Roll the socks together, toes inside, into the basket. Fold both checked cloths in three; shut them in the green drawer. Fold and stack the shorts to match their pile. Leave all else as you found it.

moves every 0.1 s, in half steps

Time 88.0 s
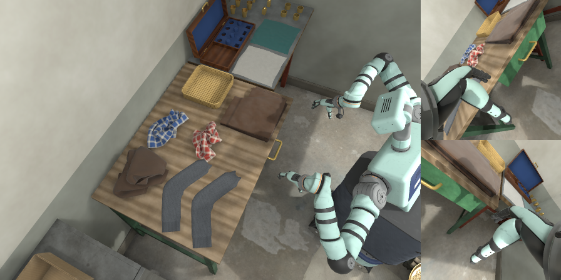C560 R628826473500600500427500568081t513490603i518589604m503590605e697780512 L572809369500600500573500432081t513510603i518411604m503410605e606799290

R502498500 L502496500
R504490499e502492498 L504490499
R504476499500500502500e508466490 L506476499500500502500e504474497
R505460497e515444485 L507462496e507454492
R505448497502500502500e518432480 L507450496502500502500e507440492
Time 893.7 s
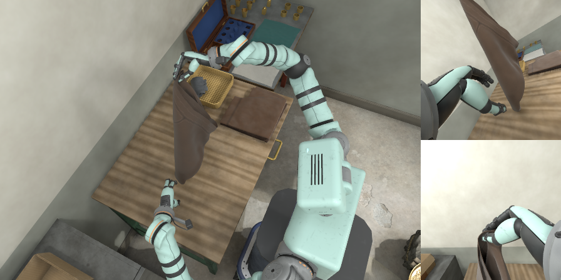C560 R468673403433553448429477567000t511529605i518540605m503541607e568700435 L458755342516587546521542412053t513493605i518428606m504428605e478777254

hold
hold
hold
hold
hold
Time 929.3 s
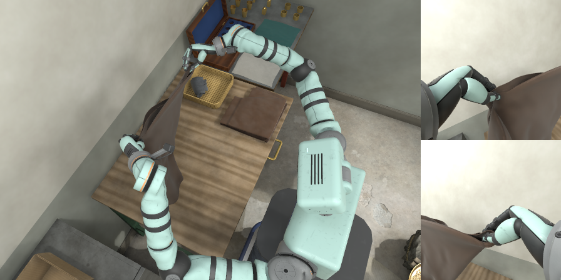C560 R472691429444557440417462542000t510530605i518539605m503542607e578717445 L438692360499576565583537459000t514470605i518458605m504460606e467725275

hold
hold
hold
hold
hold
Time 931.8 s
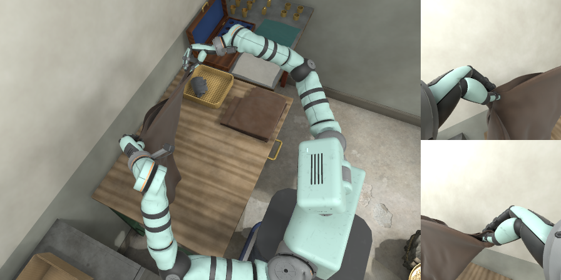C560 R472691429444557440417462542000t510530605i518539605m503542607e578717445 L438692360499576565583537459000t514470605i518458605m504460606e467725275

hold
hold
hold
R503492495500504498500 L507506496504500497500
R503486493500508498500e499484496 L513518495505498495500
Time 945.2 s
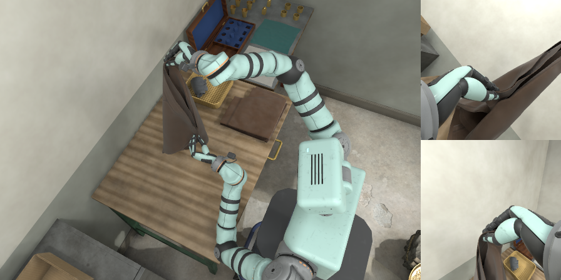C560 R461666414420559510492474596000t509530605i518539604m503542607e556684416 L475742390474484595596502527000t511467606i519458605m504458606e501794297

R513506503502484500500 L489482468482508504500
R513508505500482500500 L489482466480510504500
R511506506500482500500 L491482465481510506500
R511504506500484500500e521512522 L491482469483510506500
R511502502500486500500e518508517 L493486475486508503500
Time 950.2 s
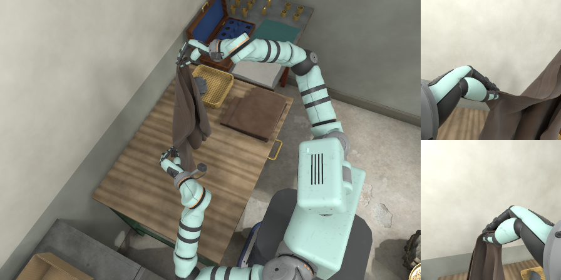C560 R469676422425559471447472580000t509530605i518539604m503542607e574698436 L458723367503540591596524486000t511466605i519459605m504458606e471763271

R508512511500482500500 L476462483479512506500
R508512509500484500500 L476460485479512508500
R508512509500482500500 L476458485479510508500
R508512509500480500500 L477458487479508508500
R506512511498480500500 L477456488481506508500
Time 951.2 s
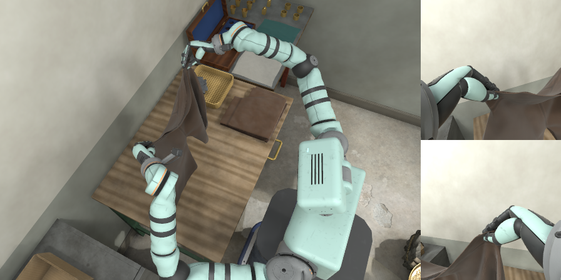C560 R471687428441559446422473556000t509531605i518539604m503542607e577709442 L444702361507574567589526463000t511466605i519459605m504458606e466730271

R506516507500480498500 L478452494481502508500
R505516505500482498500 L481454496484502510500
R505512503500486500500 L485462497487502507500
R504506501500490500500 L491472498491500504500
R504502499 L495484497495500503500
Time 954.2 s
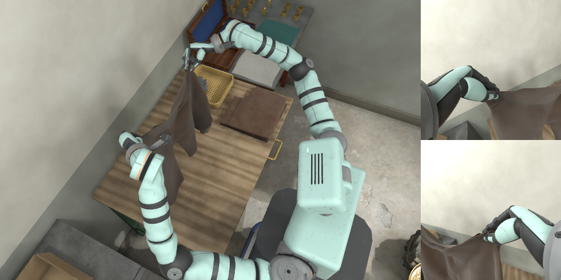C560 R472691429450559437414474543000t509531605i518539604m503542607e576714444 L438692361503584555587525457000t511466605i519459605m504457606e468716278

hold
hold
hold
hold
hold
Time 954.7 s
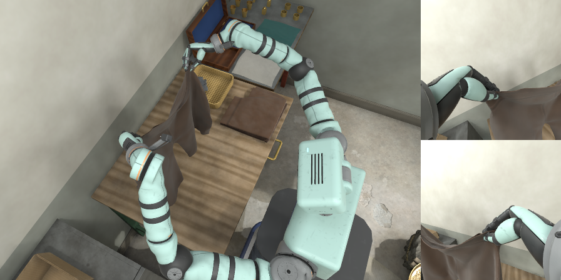C560 R472691429450559437414474543000t509531605i518539604m503542607e576714444 L438692361503584555587525457000t511466605i519459605m504457606e468716278

hold
hold
hold
hold
hold
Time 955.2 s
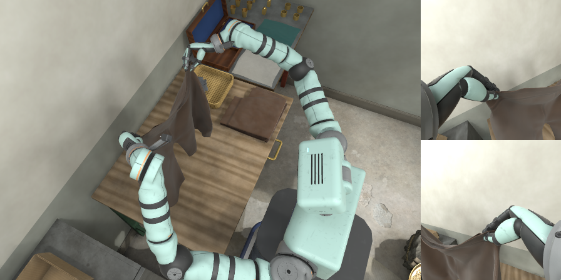C560 R472691429450559437414474543000t509531605i518539604m503542607e576714444 L438692361503584555587525457000t511466605i519459605m504457606e468716278

hold
hold
hold
hold
hold
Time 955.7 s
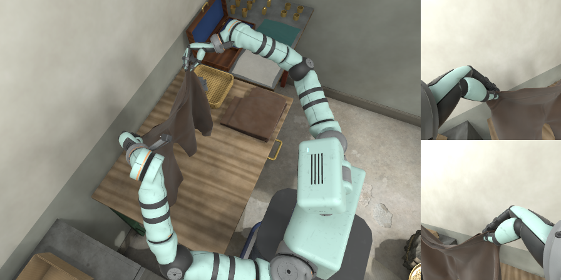C560 R472691429450559437414474543000t509531605i518539604m503542607e576714444 L438692361503584555587525457000t511466605i519459605m504457606e468716278

hold
hold
hold
hold
hold
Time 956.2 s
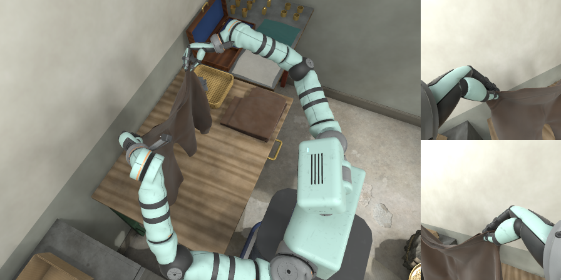C560 R472691429450559437414474543000t509531605i518539604m503542607e576714444 L438692361503584555587525457000t511466605i519459605m504457606e468716278

hold
hold
hold
hold
hold
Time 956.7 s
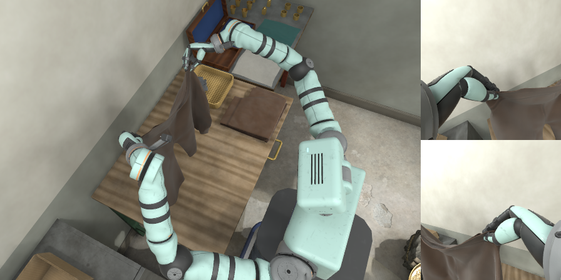C560 R472691429450559437414474543000t509531605i518539604m503542607e576714444 L438692361503584555587525457000t511466605i519459605m504457606e468716278

hold
hold
hold
hold
hold
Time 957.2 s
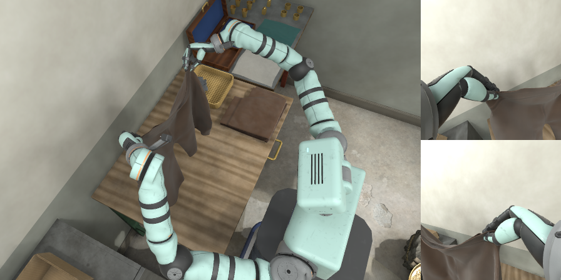C560 R472691429450559437414474543000t509531605i518539604m503542607e576714444 L438692361503584555587525457000t511466605i519459605m504457606e468716278

hold
hold
hold
hold
hold
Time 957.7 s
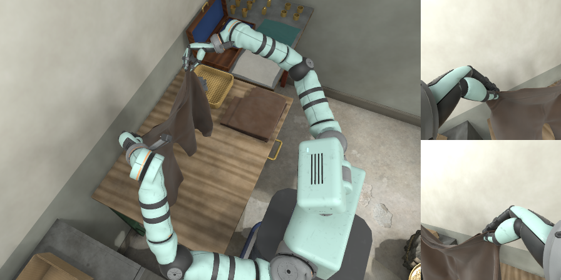C560 R472691429450559437414474543000t509531605i518539604m503542607e576714444 L438692361503584555587525457000t511466605i519459605m504457606e468716278

hold
hold
hold
hold
hold
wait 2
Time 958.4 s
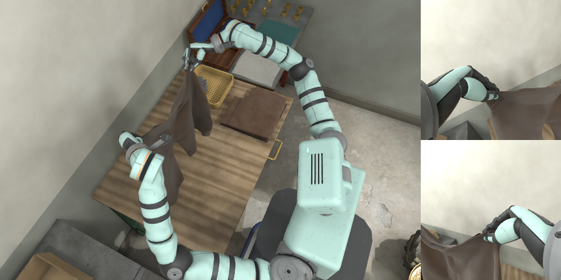C560 R472691429450559437414474543000t509531605i518539604m503542607e576714444 L438692361503584555587525457000t511466605i519459605m504457606e468716278

hold
hold
hold
hold
hold
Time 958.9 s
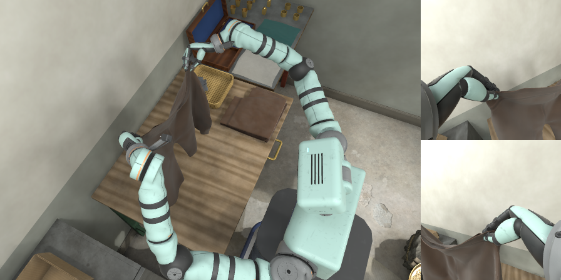C560 R472691429450559437414474543000t509531605i518539604m503542607e576714444 L438692361503584555587525457000t511466605i519459605m504457606e468716278

hold
hold
hold
hold
hold
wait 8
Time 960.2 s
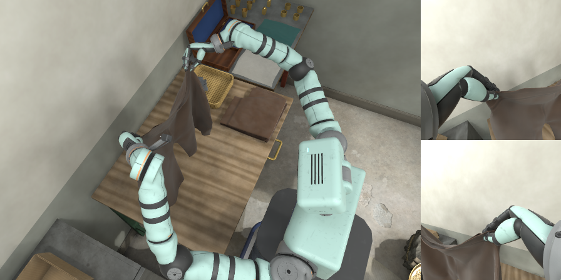C560 R472691429450559437414474543000t509531605i518539604m503542607e576714444 L438692361503584555587525457000t511466605i519459605m504457606e468716278

hold
hold
hold
hold
hold
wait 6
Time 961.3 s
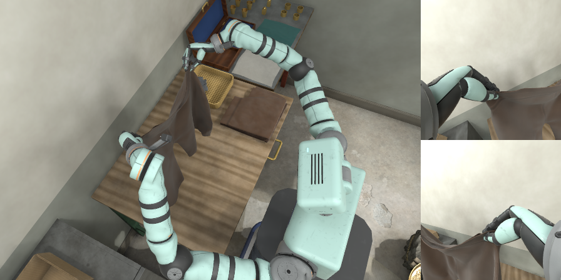C560 R472691429450559437414474543000t509531605i518539604m503542607e576714444 L438692361503584555587525457000t511466605i519459605m504457606e468716278

hold
hold
hold
hold
hold
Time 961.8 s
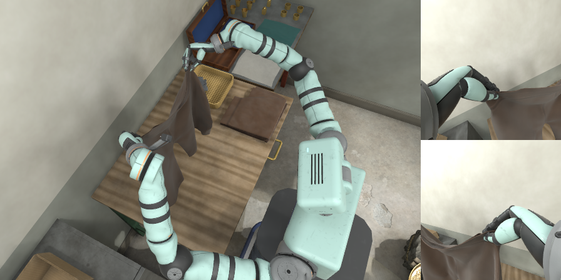C560 R472691429450559437414474543000t509531605i518539604m503542607e576714444 L438692361503584555587525457000t511466605i519459605m504457606e468716278

hold
hold
R500498500502500498500 L498498500
R495500505505502497500 L495500503498500500500
R490500510507502494500 L489502506496498501500
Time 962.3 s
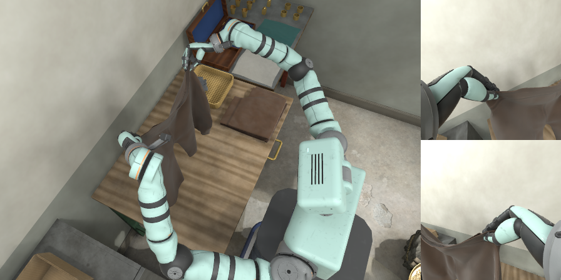C560 R472692430451561438414474543000t509531605i518539604m503542607e575713443 L437692361503584554587525456000t511466605i519459605m504457606e469716278

R489502515509502494500 L486504509494498501500
R487504517511504494500 L484506512494498501500
R485504517511504492500 L482506514494498501500
R485504517511504492500 L482506514494498501500
R485506517512504491500 L482506512494498501500
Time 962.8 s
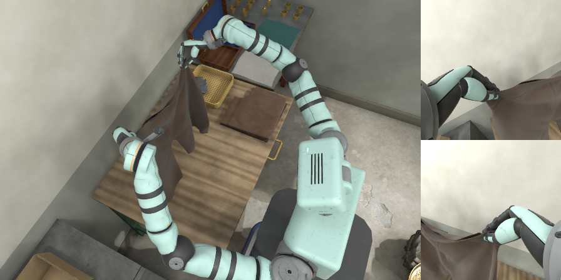C560 R467694436454570445413477543000t509531604i518539604m503542607e568711441 L431695365502587549587523457000t511466605i519459605m504457606e470714284

R485504517512504491500 L482506512495498503500
R483504518511504494500 L482504512495498503500
R485502515511504494500 L484504512494498501500
R489504515511504494500 L486504511494498501500
R492502512509502494500 L489504508
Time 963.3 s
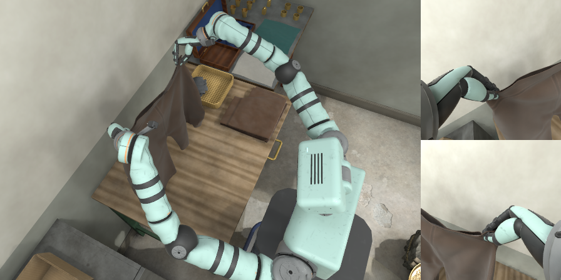C560 R462697442458578454413479544000t509532604i518539604m503542607e561709437 L426697370501590544588521456000t511466605i519459605m504457606e472712290

R493500508505502495500 L495500503496500501500
R498498500504502499500 L498498498
hold
hold
R504494497
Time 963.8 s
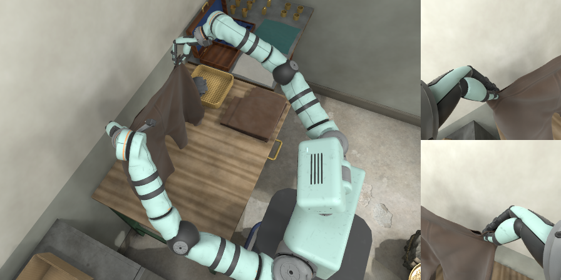C560 R461698444459580457413479544000t509532604i518539604m503542607e560708435 L425698371500591542588520456000t511466605i519459605m504457606e473711292

hold
hold
hold
hold
hold
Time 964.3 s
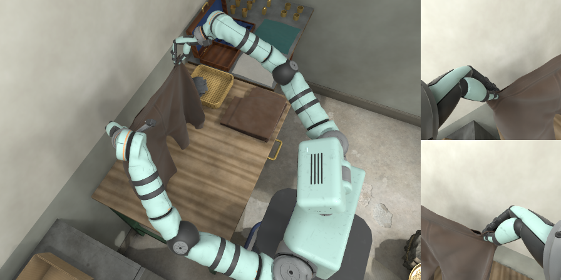C560 R461697444459580456413479544000t509532604i518539604m503542607e559708435 L424698371500591542588520456000t511466605i519459605m504457606e473711292

hold
hold
hold
hold
hold
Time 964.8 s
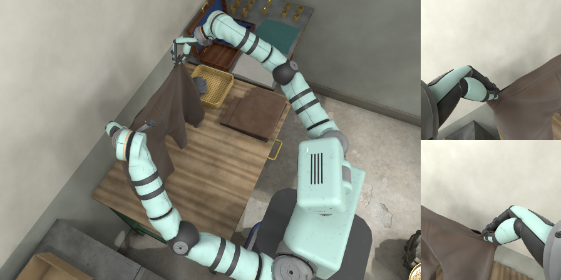C560 R461697444459580456413479544000t509532604i518539604m503542607e559708435 L425698371500591542588520456000t511466605i519459605m504457606e473711292

hold
hold
hold
hold
hold
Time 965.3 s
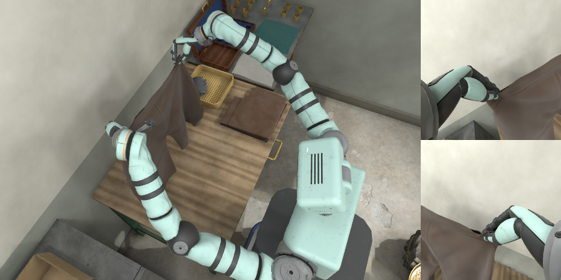C560 R461697444459580456413479544000t509532604i518539604m503542607e559708435 L425698371500591542588520456000t511466605i519459605m504457606e473711292

hold
hold
hold
hold
hold
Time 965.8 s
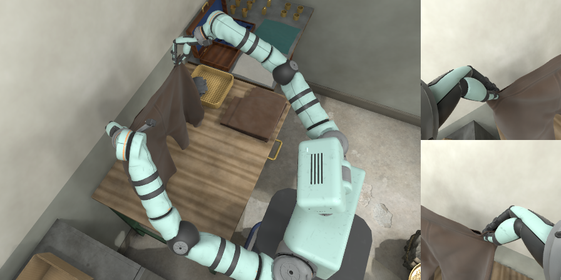C560 R461697444459580456413479544000t509532604i518539604m503542607e559708435 L425698371500591542588520456000t511466605i519459605m504457606e473711292

hold
hold
hold
hold
hold
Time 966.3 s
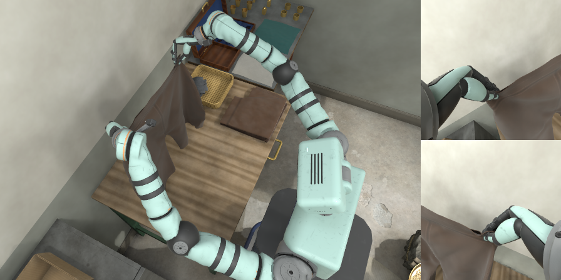C560 R461697444459580456413479544000t509532604i518539604m503542607e559708435 L425698371500591542588520456000t511466605i519459605m504457606e473711292

hold
hold
hold
hold
hold
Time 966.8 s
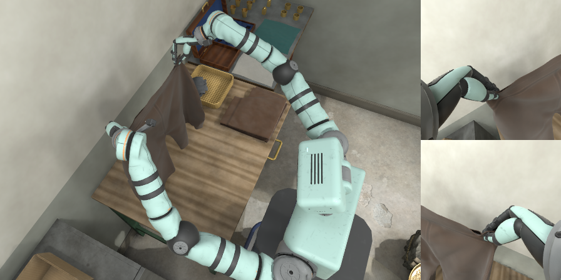C560 R461697444459580456413479544000t509532604i518539604m503542607e559708435 L425698371500591542588520456000t511466605i519459605m504457606e473711292

hold
hold
hold
hold
hold
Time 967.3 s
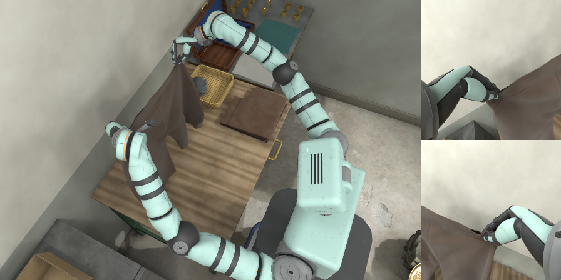C560 R461697444459580456413479544000t509532604i518539604m503542607e559708435 L425698371500591542588520456000t511466605i519459605m504457606e473711292

hold
hold
hold
hold
hold
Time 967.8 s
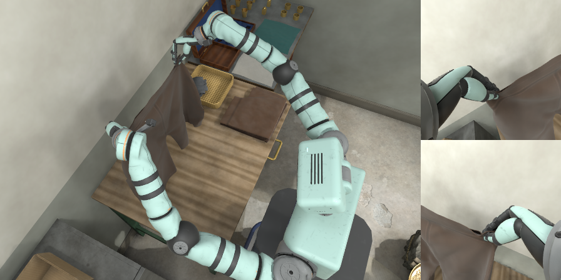C560 R461697444459580456413479544000t509532604i518539604m503542607e559708435 L425698371500591542588520456000t511466605i519459605m504457606e473711292

hold
hold
hold
hold
hold
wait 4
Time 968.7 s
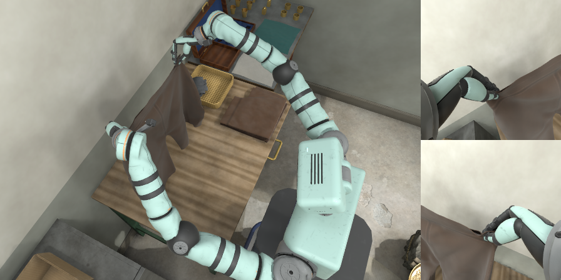C560 R461697444459580456413479544000t509532604i518539604m503542607e559708435 L425698371500591542588520456000t511466605i519459605m504457606e473711292

hold
hold
hold
hold
hold
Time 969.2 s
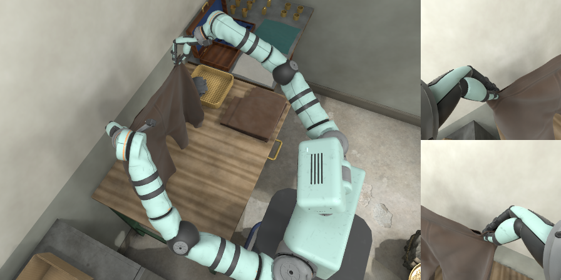C560 R461697444459580456413479544000t509532604i518539604m503542607e559708435 L425698371500591542588520456000t511466605i519459605m504457606e473711292

hold
hold
hold
hold
hold
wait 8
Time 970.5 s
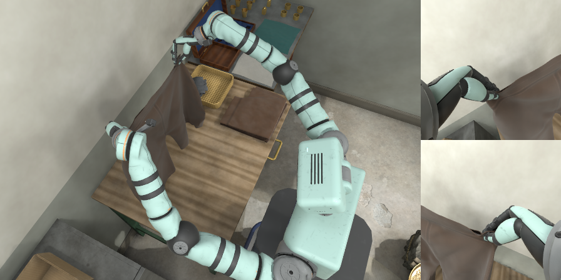C560 R461697444459580456413479544000t509532604i518539604m503542607e559708435 L425698371500591542588520456000t511466605i519459605m504457606e473711292

hold
hold
hold
hold
hold
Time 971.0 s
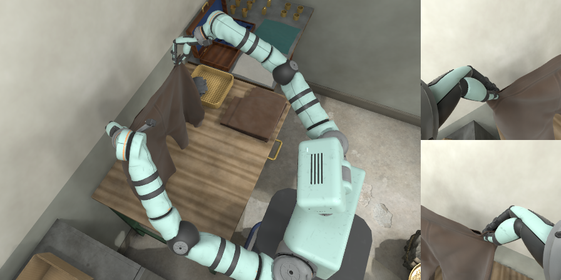C560 R461697444459580456413479544000t509532604i518539604m503542607e559708435 L425698371500591542588520456000t511466605i519459605m504457606e473711292

hold
hold
hold
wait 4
R498496498502500502500 L498498498501500504500
R491498504507500505500 L491498504504498509500
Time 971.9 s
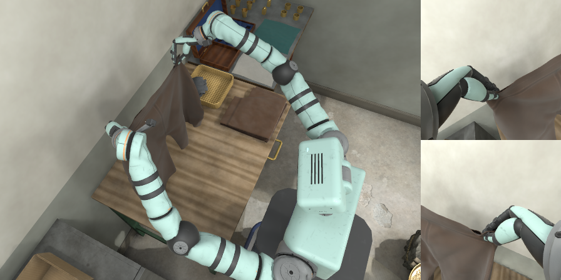C560 R460697444458580457413477543000t509532604i518539604m503542607e559708435 L424698371498590543587522456000t511466605i519459605m504457606e473711292

R483500508510498510500 L483500508505498513500
R478500511513498512500 L477502509503500516500
R474502512513498514500 L476502511506498517500
R472504512515498515500 L474504514506498519500
R472504512515500515500 L474504514506498521500
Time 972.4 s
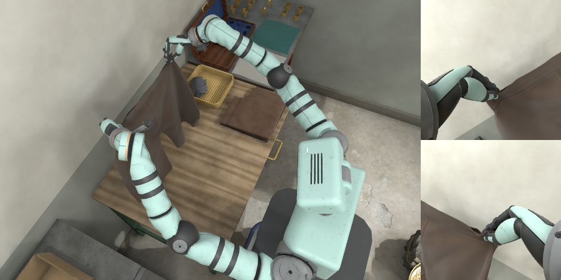C560 R452699448449579466416462538000t509532604i518539604m503542607e555711434 L416700376484587546583538459000t511466605i519459605m504458606e473714293

R474504512515500515500m502485491 L474506512506498521500
R474506512515498515500 L474506512506498519500
R472506512515498515500 L474506512506498519500
R474508512516500517500 L471508510506498519500
R474508512514500518500 L473510510506498519500
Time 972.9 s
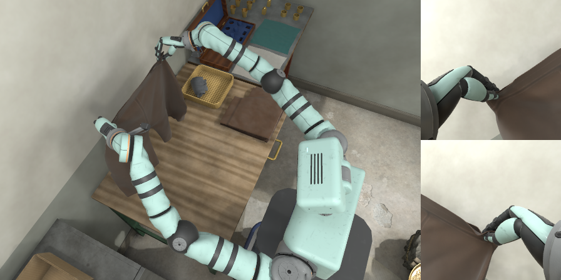C560 R443702453438575476422445530000t509532604i518538604m503542607e550715431 L407702380467580550575554463000t511466605i519459605m504458606e472718295

R473510510512500516500 L476510511506498521500
R475510509512502516500 L474512512506498521500
R478510511513502516500 L475512509506498517500
R479510508511500514500 L479510508505498515500
R485508505509500512500 L485510505505498513500
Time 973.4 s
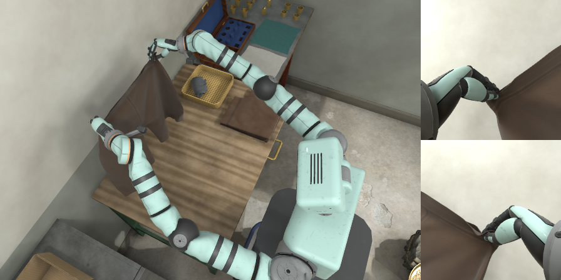C560 R435705457428567483431432524000t509532604i518538604m503542607e543719427 L399706384454571553566568467000t511466605i519459605m504458606e472723297

R492506502506502509500 L490506502504498511500
R500502498 L498500498
R505496495502500502500
L505496495
hold
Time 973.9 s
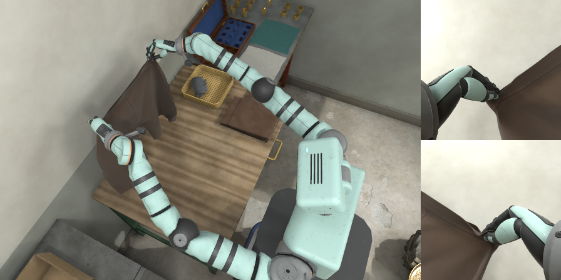C560 R434706458426565485433429522000t509532604i518538604m503542607e541719425 L398707385451569554563570468000t511466605i519459605m504458606e472724298

hold
hold
hold
R512502491500500498500 L509504492500500498500
R518510488499500496500 L516510488499500496500
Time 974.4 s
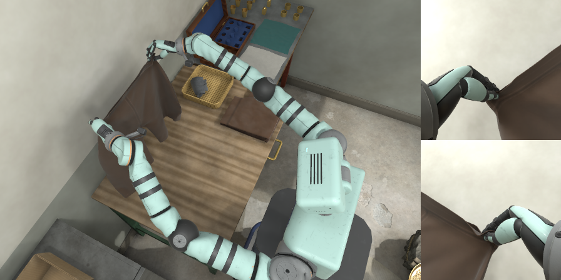C560 R434707457427566485432430523000t509532604i518538604m503542607e542720426 L398708384452569554564570468000t511466605i519459605m504458606e472725297

R524520487497500496500 L521518485499500496500
R530524486495498495500e538522535 L527524484499500494500
R533528483494496493500 L529528484496502493500
R537530480496496493500 L533528481496502491500
R537530480494498491500 L534528478496502491500
